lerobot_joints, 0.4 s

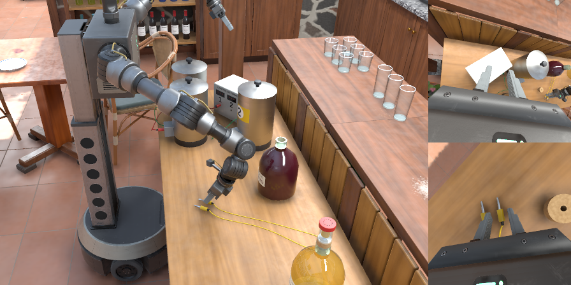R joints 79 43 -128 50 -75 40 121, 423 -517 35, -44 24 -86, 48 88 0, 35. L joints 127 43 -99 117 -69 0 -14, 569 216 460, 57 -24 -79, -10 -97 22, 34. Torso joints 761. Base. Camera 352 -1828 1180, 6 83 -56, 100 -7 0
{"right_j1.pos": 79.4, "right_j2.pos": 43.4, "right_j3.pos": -128.4, "right_j4.pos": 49.7, "right_j5.pos": -75.4, "right_j6.pos": 40.4, "right_j7.pos": 121.4, "right_grip.pos": 31, "left_j1.pos": 126.6, "left_j2.pos": 43.1, "left_j3.pos": -99.3, "left_j4.pos": 117.3, "left_j5.pos": -68.9, "left_j6.pos": 0.3, "left_j7.pos": -13.7, "left_grip.pos": 31, "t1.pos": 760.6, "forward.pos": 0.0, "left.pos": 0.0, "turn_left.pos": 0.0}

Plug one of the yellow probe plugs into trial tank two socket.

{"right_j1.pos": 76.2, "right_j2.pos": 41.2, "right_j3.pos": -129.4, "right_j4.pos": 45.1, "right_j5.pos": -73.4, "right_j6.pos": 42.3, "right_j7.pos": 120.4, "right_grip.pos": 31, "left_j1.pos": 126.6, "left_j2.pos": 43.1, "left_j3.pos": -99.3, "left_j4.pos": 117.2, "left_j5.pos": -68.8, "left_j6.pos": 0.3, "left_j7.pos": -13.8, "left_grip.pos": 31, "t1.pos": 760.7, "forward.pos": 0.0, "left.pos": 0.0, "turn_left.pos": 0.0}
